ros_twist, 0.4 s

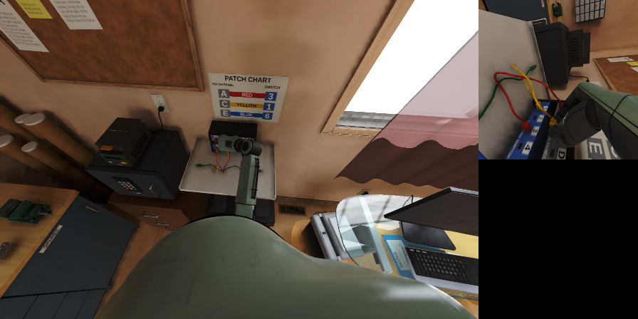R 707 -118 140, 70 -22 -68, 37 93 8, 2, tips 22 41 149, 21 70 151, 8 54 75, -14 51 67. Head -15 54. Camera 101 -19 826, 57 -16 -81, -26 -96 0

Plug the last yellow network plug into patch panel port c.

twist: {linear: {x: 0.009, y: 0.000, z: 0.001}, angular: {x: -0.10, y: 0.04, z: 0.06}}
gripper: {position: 0.000}
thumb: {thumb_x: 0.000, thumb_y: 0.000, thumb_z: 0.000}
index: {index_x: 0.000, index_y: 0.000, index_z: 0.000}
middle: {middle_x: 0.000, middle_y: 0.000, middle_z: 0.000}
ring: {ring_x: 0.000, ring_y: 0.000, ring_z: 0.000}
head: {pan: 0.00, tilt: 0.00}
